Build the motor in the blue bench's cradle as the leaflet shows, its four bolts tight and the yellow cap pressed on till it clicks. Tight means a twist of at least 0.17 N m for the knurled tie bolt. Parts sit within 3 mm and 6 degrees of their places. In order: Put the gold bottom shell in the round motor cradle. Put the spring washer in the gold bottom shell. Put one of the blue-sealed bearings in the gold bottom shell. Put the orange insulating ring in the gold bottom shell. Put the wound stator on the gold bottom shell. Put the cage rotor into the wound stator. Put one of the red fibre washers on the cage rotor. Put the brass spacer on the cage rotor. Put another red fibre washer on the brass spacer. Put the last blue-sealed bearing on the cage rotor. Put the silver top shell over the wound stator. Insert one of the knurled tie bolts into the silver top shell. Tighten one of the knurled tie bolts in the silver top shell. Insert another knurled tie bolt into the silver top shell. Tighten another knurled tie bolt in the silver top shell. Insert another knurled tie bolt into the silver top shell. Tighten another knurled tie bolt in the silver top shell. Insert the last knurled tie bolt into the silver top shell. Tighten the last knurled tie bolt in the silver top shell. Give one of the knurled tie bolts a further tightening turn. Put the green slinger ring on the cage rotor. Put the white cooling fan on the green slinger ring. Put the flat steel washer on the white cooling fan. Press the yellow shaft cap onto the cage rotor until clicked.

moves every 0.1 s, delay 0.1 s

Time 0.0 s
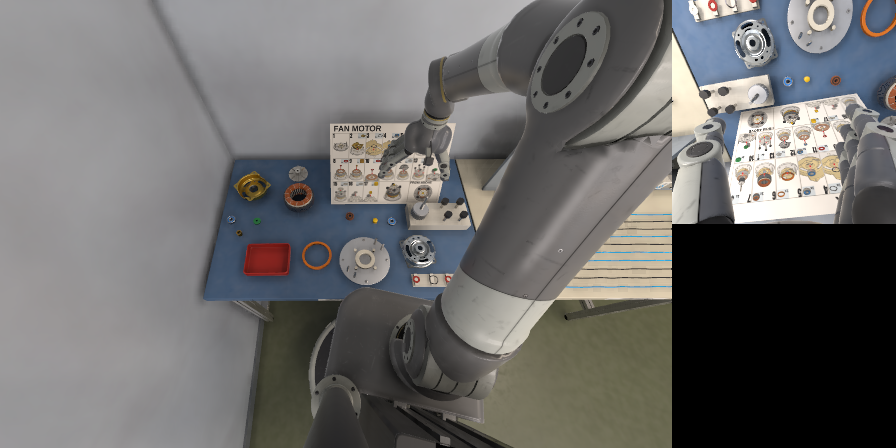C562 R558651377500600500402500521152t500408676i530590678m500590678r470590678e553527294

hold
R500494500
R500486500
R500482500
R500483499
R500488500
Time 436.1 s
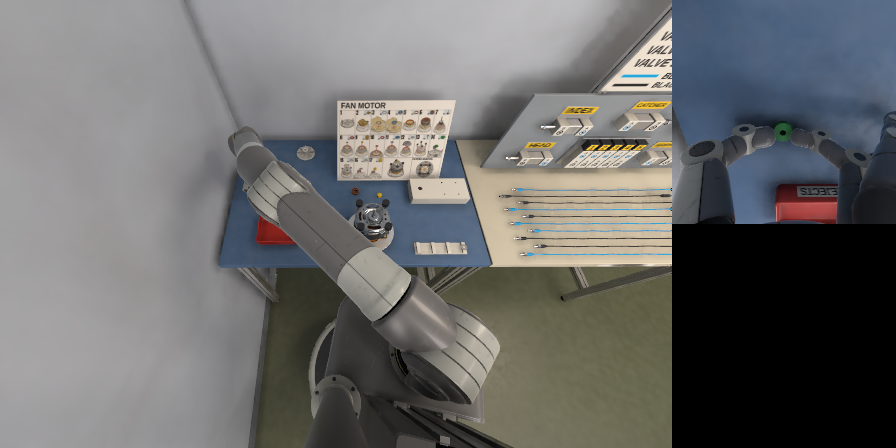C562 R432717398500600500600500497017t500477658i530625657m500518660r470624657e476603321

Rt500505498i500492506r500492506
Ri500492506r500492506
Ri500492506r500492506
Ri500492505r500492505
Ri500492505r500492505
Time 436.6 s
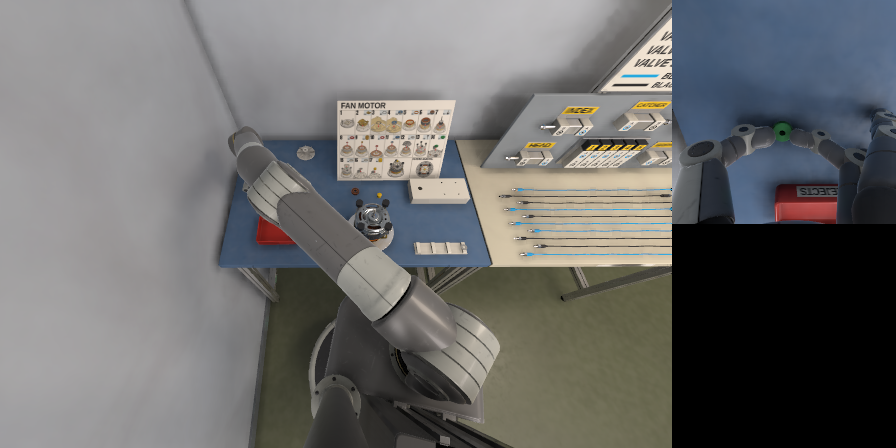C562 R433717398501600500600500497016t500477658i530614666m500517660r470614666e476603321

Ri500492505r500492505
Ri500492505r500492505
R499495499
R500483499i500492505r500492505
R505470496i500492504r500492505
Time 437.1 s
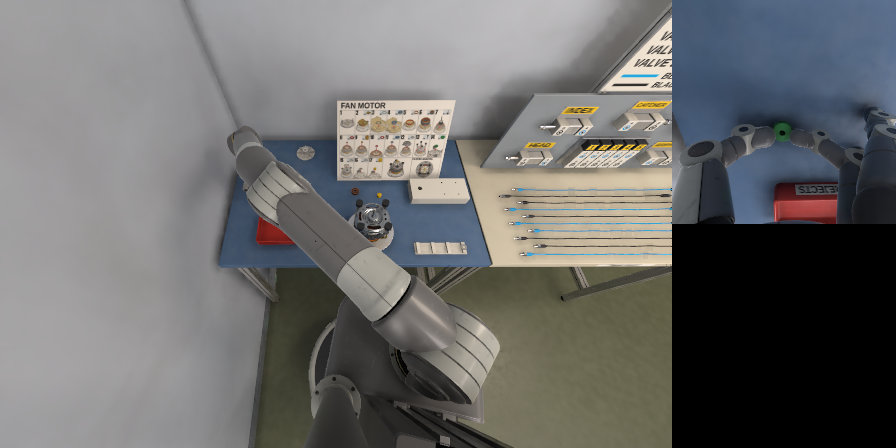C562 R433715398501600500600499497016t500477658i530606671m500517660r470606670e475602321

R512458491e501456485
R518453485500501501500i500496502e502449480
R524455480i500495502r500499500
R530461477
R535465476
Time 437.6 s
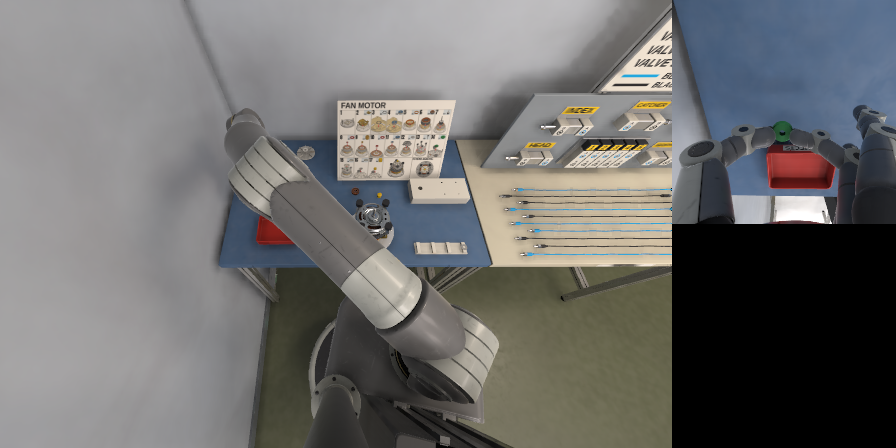C562 R439697393499600501600501496016t500477658i530598675m500517660r470599675e477578313

R539470475r500498501
R542475475
R545479475
R547481475
R548484476
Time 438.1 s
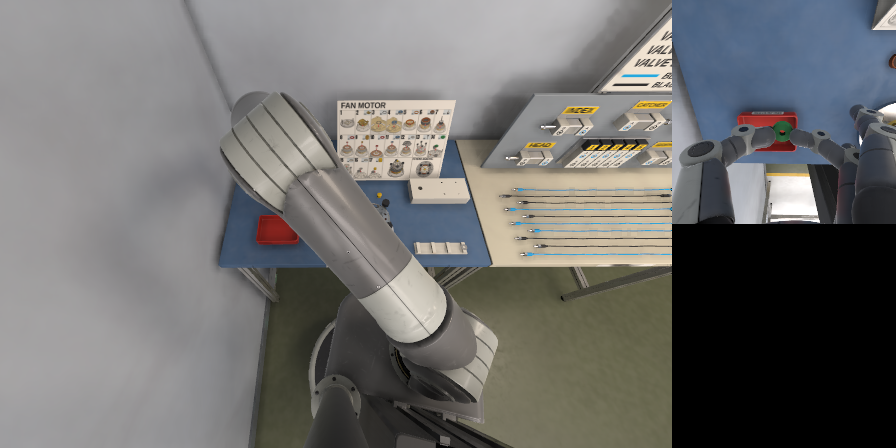C562 R461679379499600501600501496016t500477658i530594676m500517660r470597676e488553301

R549487478
R550490480
R551491481
R552492481
R552494482
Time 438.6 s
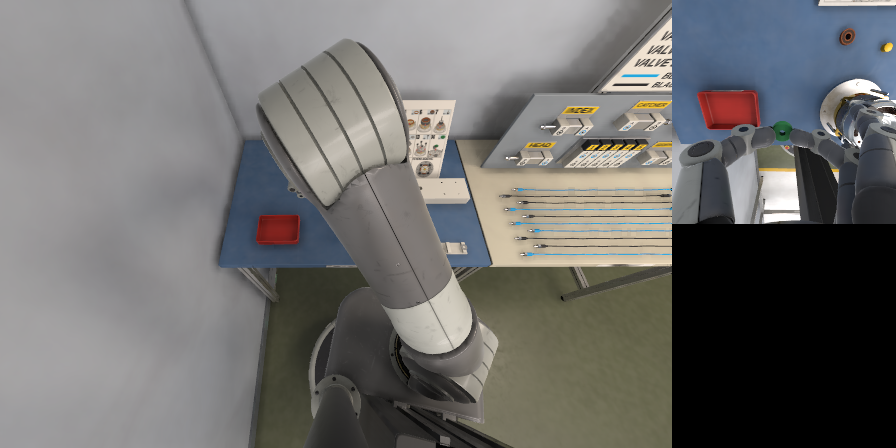C562 R488672367499600501600501496016t500477658i530594676m500517660r470596676e502538293

R553496485
R554498487
R552499489
R550500491499501499500
R543501493
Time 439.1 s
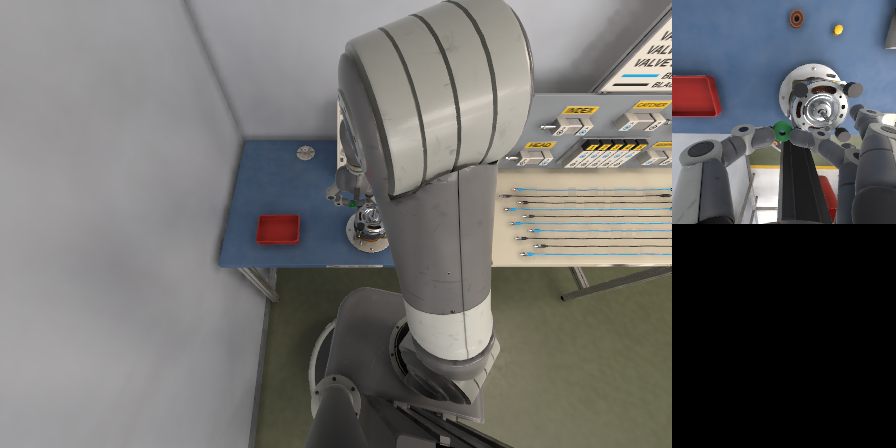C562 R517670359499600501600501496016t500477658i530594676m500517660r470596676e517530290

R531502496
R518502498
R507501499
hold
R500500500
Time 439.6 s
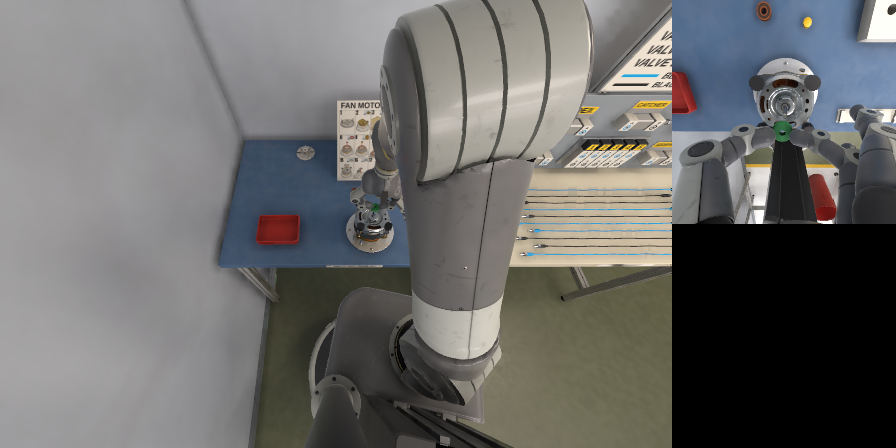C562 R532671356499600500600501495016t500477658i530594676m500517660r470596676e523529291

hold
hold
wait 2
R502506505501500501500
R503511509
R502512507500500501500
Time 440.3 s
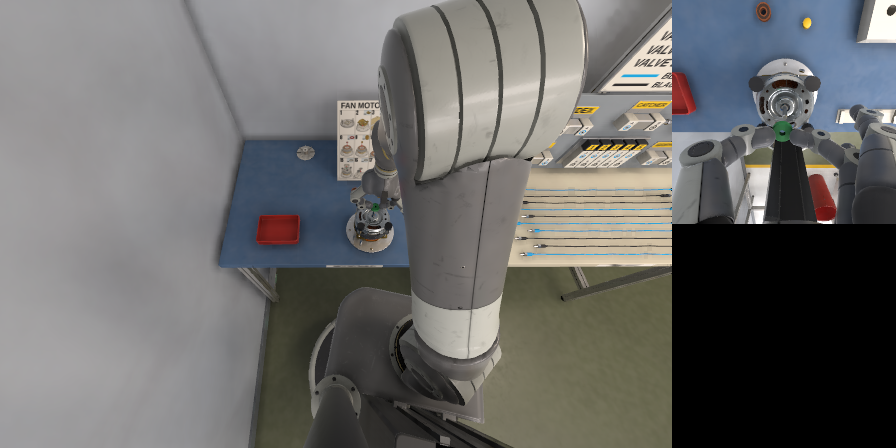C562 R532672358499600500600501495016t500477658i530594676m500517660r470596676e523529292

R501509503
R500506500
R500504500
R500503500
hold
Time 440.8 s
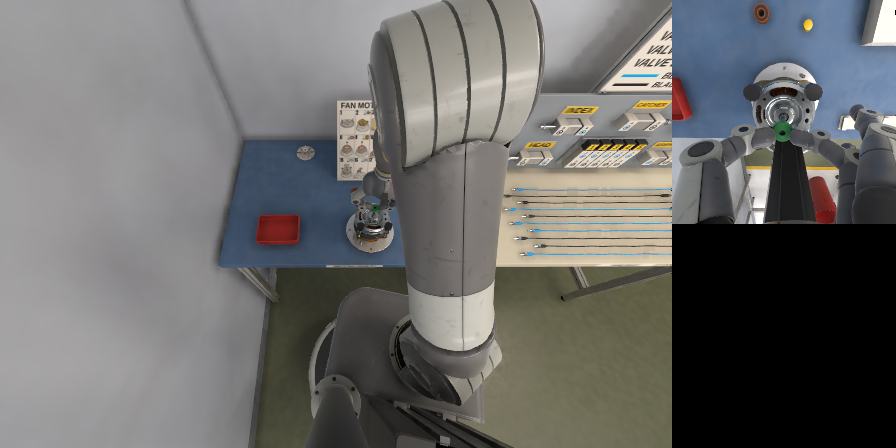C562 R533677359498600500600502495016t500477658i530594676m500517660r470596676e521532297

hold
hold
hold
R500507500
R500514500
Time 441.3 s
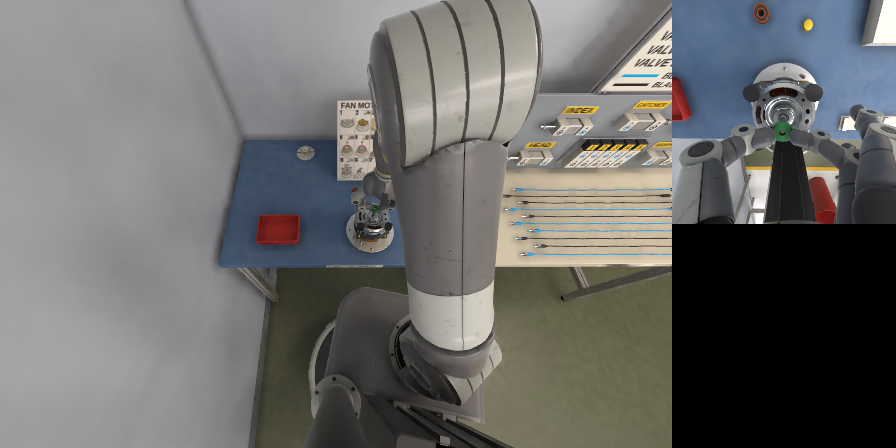C562 R533677359498600500600502495016t500477658i530594676m500517660r470596676e521532297

R500517500
R500516500
R500512500
R500508500
R500503500
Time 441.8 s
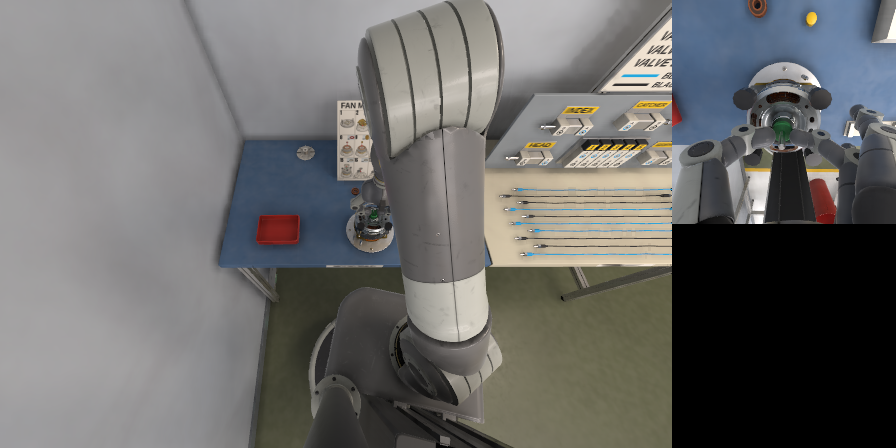C562 R533685359499600500600501495016t500477658i530594676m500517660r470596676e520535303

hold
hold
Rt500503499m500496499
Rt500500499m500499500
Rt500498500m500502500
Rt500497500m500503500
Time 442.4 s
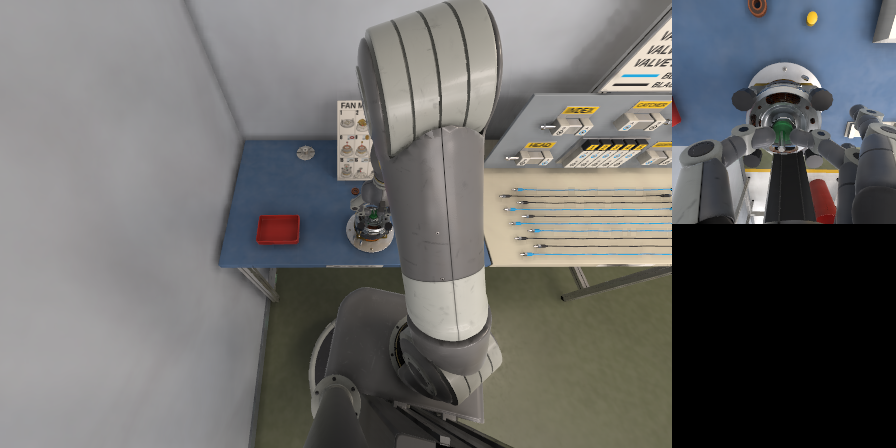C562 R533686359498600500600502495016t500477658i530594676m500517660r470596676e520536304

Rt500495500m500505500
Rt500497500i500514493m500505500r500513493
Rt500499500i500517491r500520488
Ri500517490r500520487
R500497500i500516489r500515489
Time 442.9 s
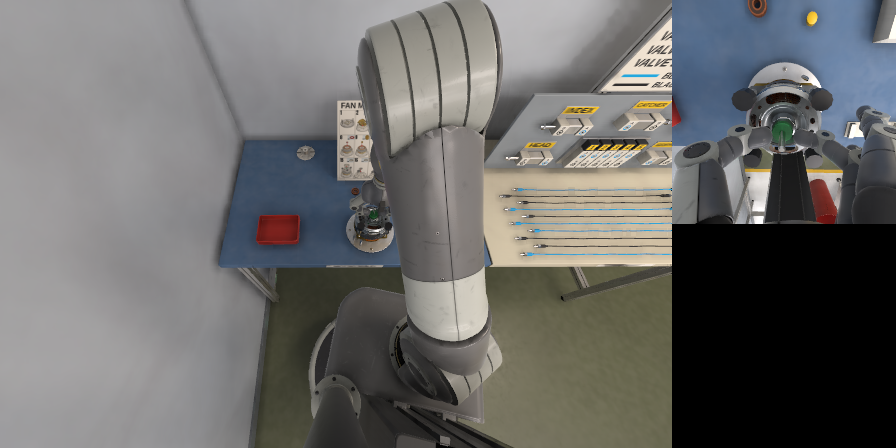C562 R533686359498600500600502495026t500473658i530605671m500523660r470607670e520536304

R500492500i500514490r500510492
R500485499i500510492
R501480499r500503497
R501480500i500502498
R500485500i500504496r500502498
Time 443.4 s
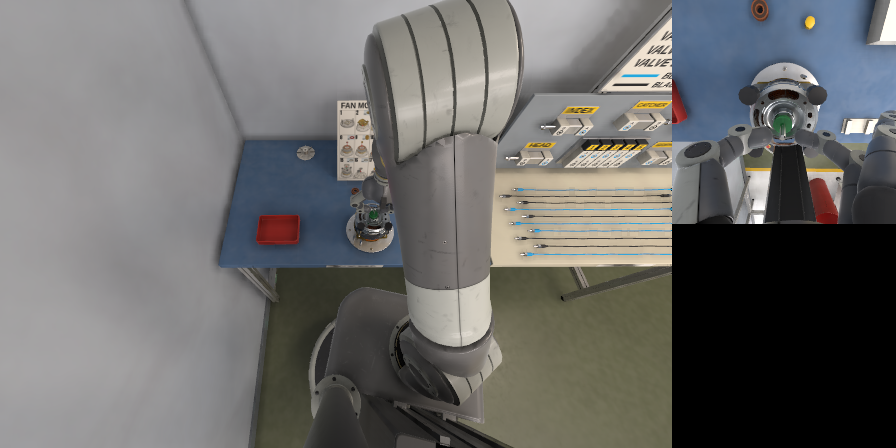C562 R533680359498600501600502495026t500474658i530622660m500523660r470623658e521533299

R500491500i500504496r500504496
R500496500
Ri500504496
Ri500503497
hold
hold
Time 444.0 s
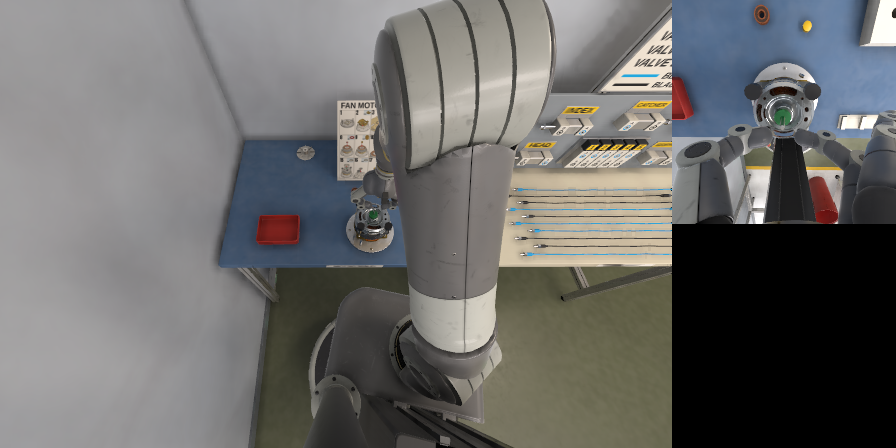C562 R533675359498600500600502495026t500474658i530621660m500523660r470622659e522531295

R502496505500504500500t500501500i500503497m500498500r500502498
R504492510500510500500t500504499i500501499m500494498r500500499e494502501
R507493518500516500500t500502499i500504497m500498499r500503497
R509496523500519500500t500504499i500502498m500494498r500501499
R511499526500520500500t500500501i500505496m500502501r500505496
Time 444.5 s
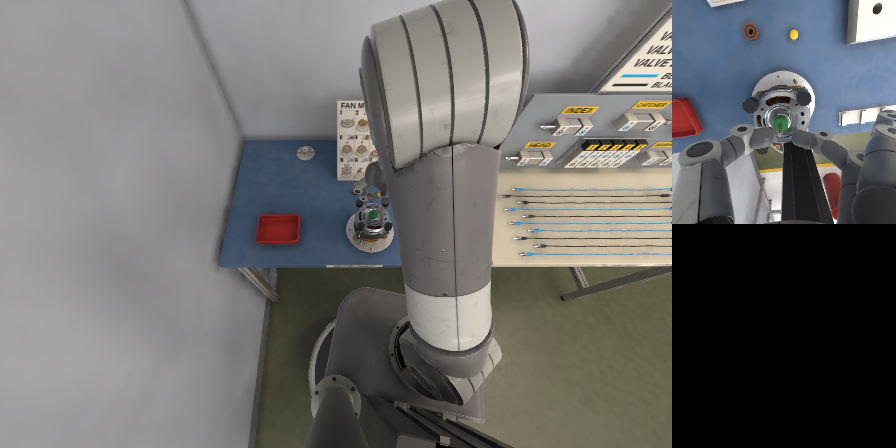C562 R535672365499600501597502477020t500476657i530622660m500520659r470619662e520532297

R510501524500519500500t500500501
R507503516500514499500
R504504509500510499500r500504496
R502502504501505500500
hold
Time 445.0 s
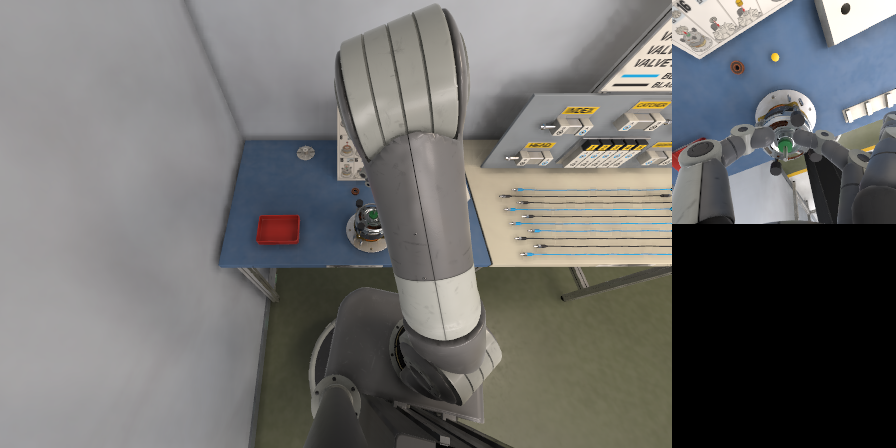C562 R539674374499600500587501451021t500477658i530625657m500521660r470622659e516538304

Rr500504496
R500500500r500503497
B500500501
B504500509
B510500523
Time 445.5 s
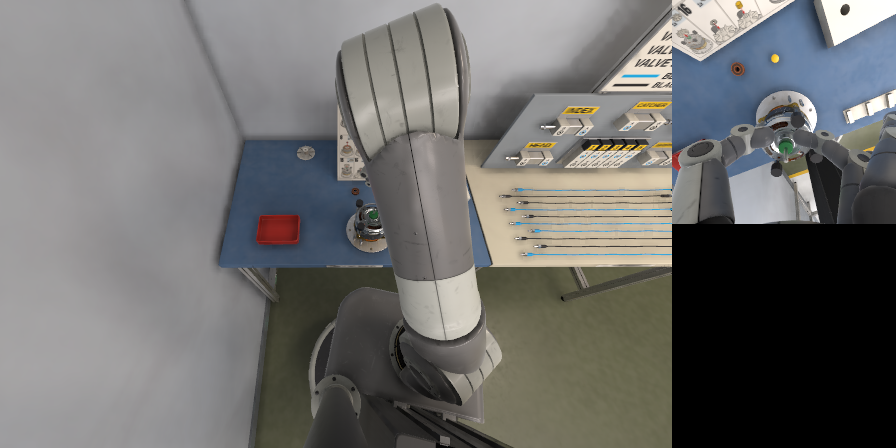C562 R539674374499600501587501451021t500476658i530625657m500521660r470621661e516538304

Rr500503497 B517501539
R498501501 B523501551
B527501559
Rr500503497 B529502564
B529502566
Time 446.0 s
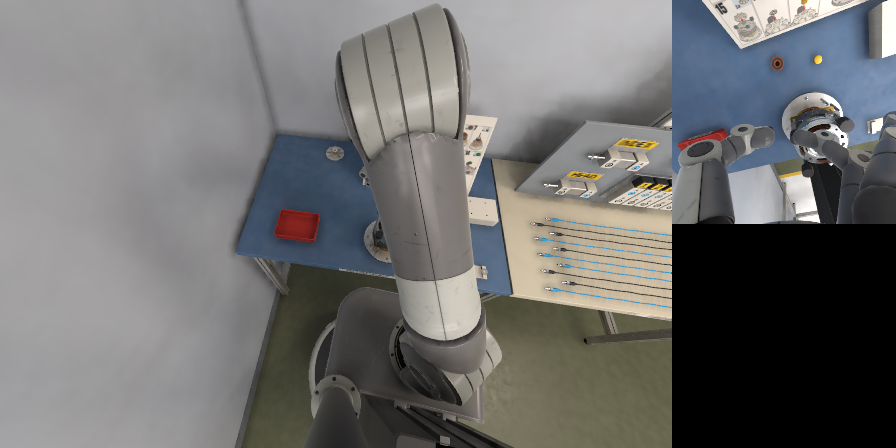C562 R538674374499600501587501451022t500476658i530625657m500521660r470619662e517538304

Rr500503497 B527502561
Rr500503497 B524501553
Rr500503497 B519501541
B512500528
R501499499r500505496
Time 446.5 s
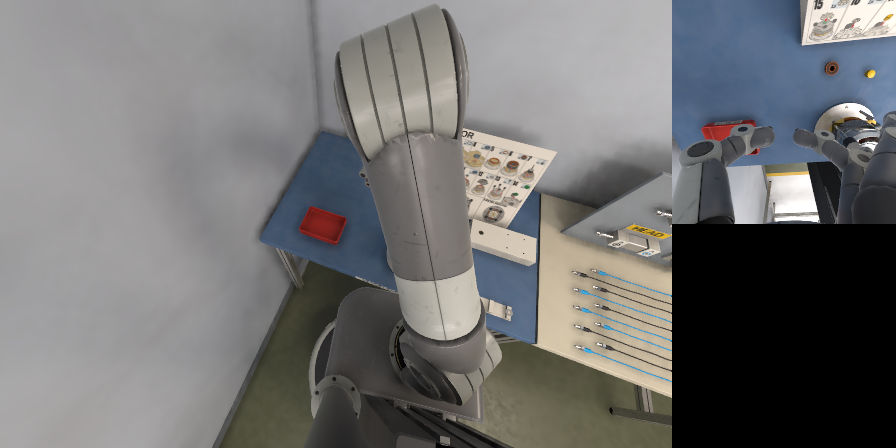C562 R538674374499600501587501451022t500476658i530625657m500521660r470616664e516538304

R502499499
hold
Rr500505496
Rr500505496
hold
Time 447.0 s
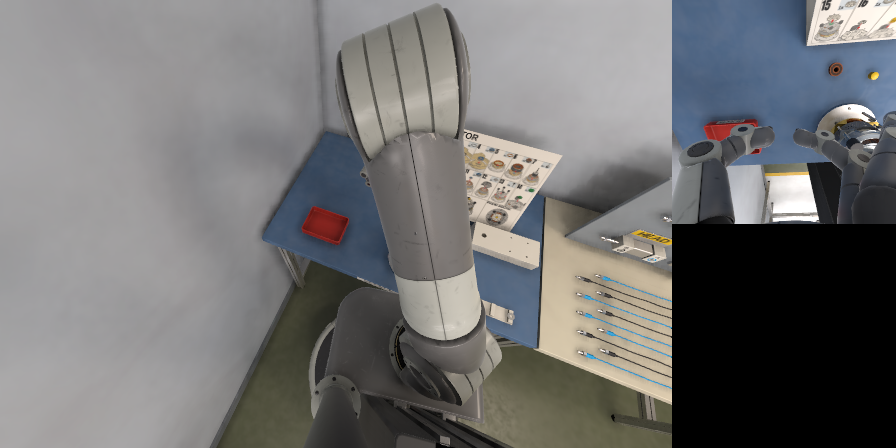C562 R539674374499600501587501452022t500476658i530625657m500521660r470621660e516538304

hold
hold
R501498512r500502498
R503497526500501500500
R505498540500506500500
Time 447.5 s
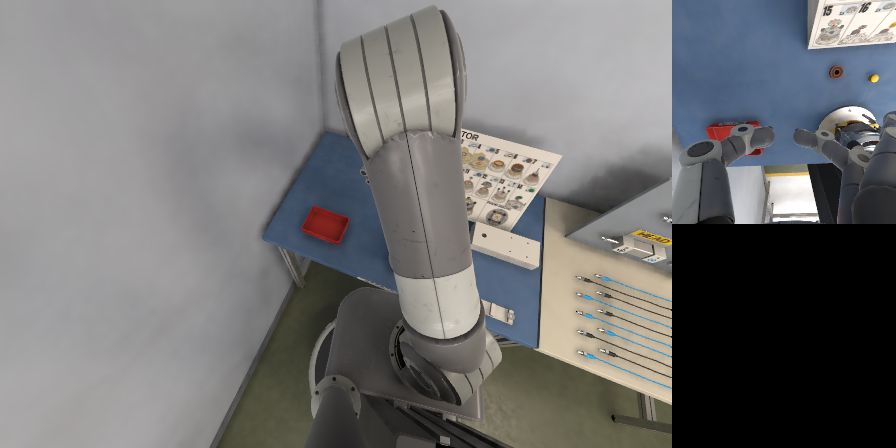C562 R539673378499600501587501451022t500476658i530625657m500521660r470623659e516539306

R506500548500511500500
R506502553500515500500r500503497
R507504554500517500500
R507507554500518500500
R507510553501519500500
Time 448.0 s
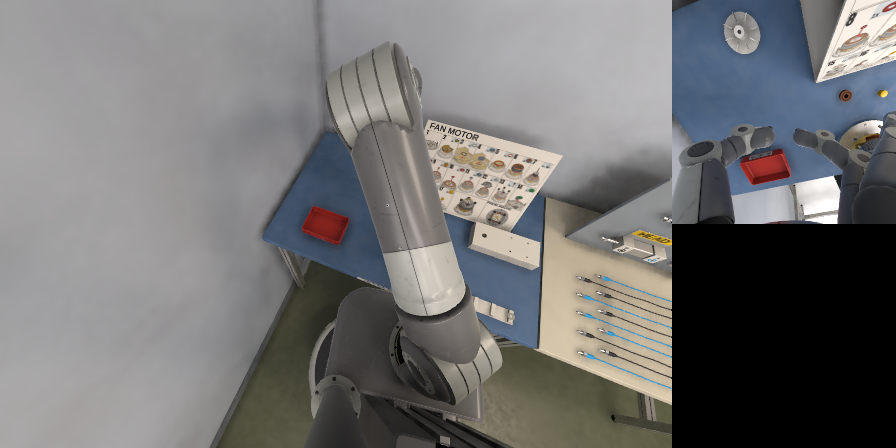C562 R542674405500600500572500431022t500476658i530625657m500521660r470622659e513554322

R507513553501520500500
R506516552501520501500
R506521549501520501500
R506525545502520500500
R505532539502519500500
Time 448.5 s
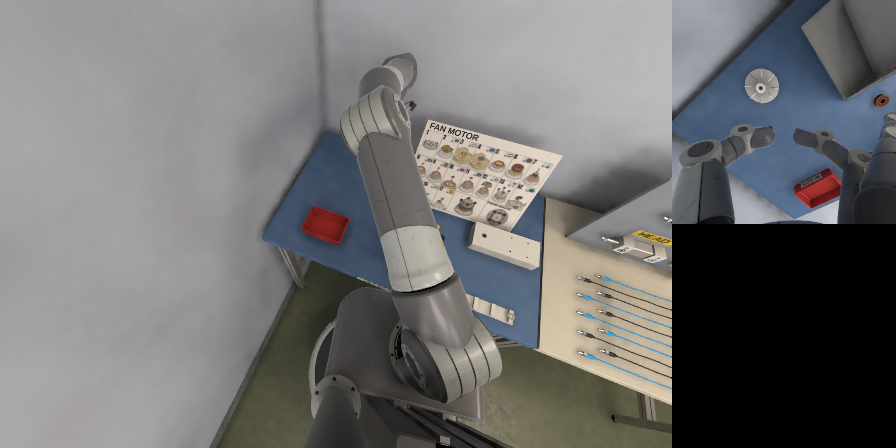C562 R546683433500600498541499409022t500476658i530625657m500521660r470622659e518580342

R504537531502517500500
R503534520501511501500
R501524511502505501500
R500512505502502500500
hold
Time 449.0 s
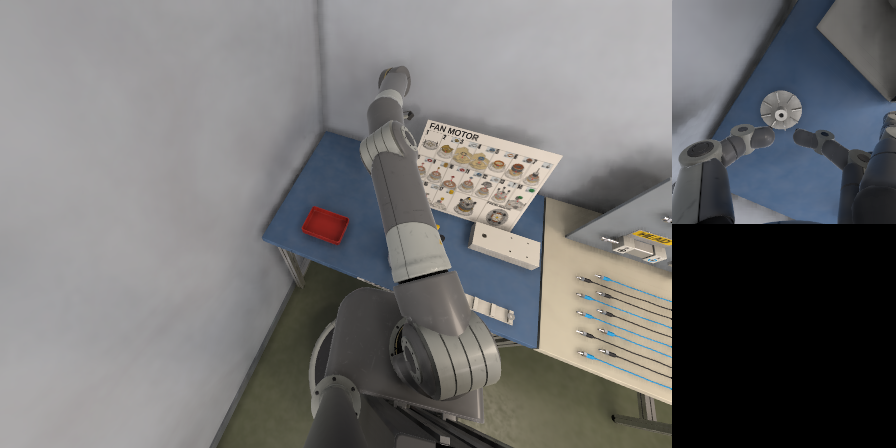C562 R547699445500600499521499402022t500476658i530625657m500521660r470622659e529606351

hold
R501500500
hold
hold
hold
R500510501
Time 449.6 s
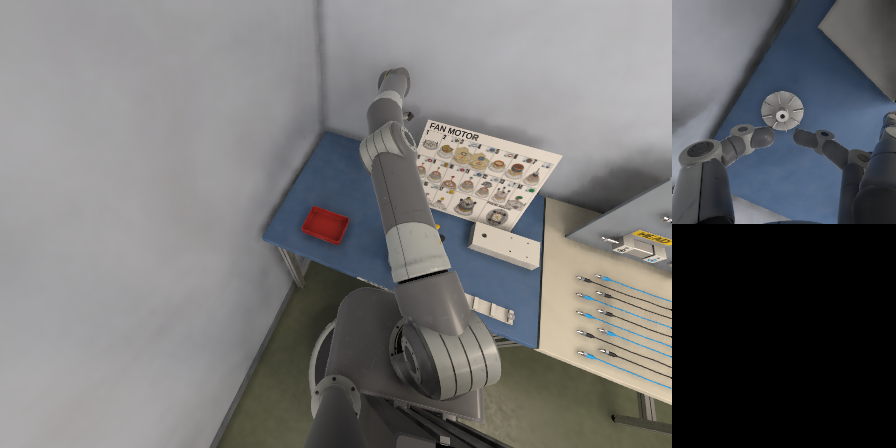C562 R547699445500600500520500402022t500476658i530625657m500521660r470622659e529606351

R500520501
R500527501
R499525502
R499520500
R500512500
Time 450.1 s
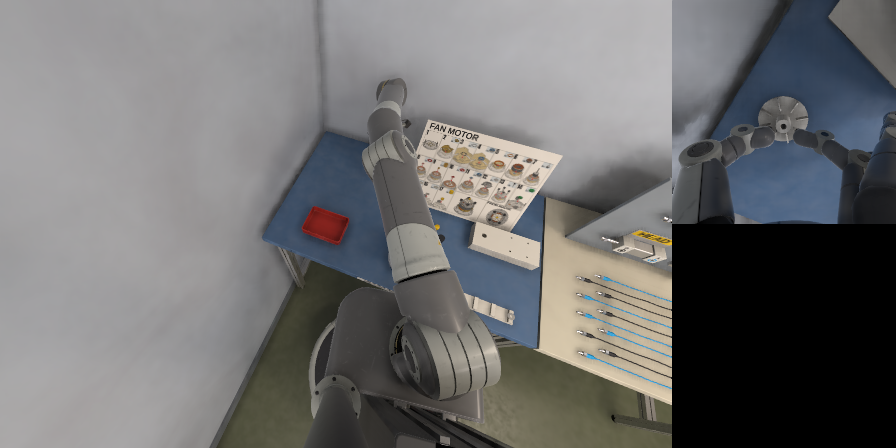C562 R547710445500600499520499402022t500476658i530625657m500521660r470622659e532614352

R500505500
hold
R500500500
hold
hold
Rt500504500m500496500r500502498
